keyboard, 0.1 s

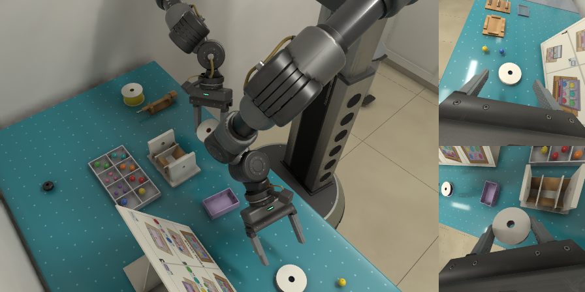R -26 787 705, -2 87 -50, -86 23 45, 71. L 145 824 371, 38 67 -64, -86 0 -51, 94. Base. Camera 1692, 0 77 64, 100 0 0

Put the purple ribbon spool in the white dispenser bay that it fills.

R> a7 r4 s1 i3 e5 l5 x10
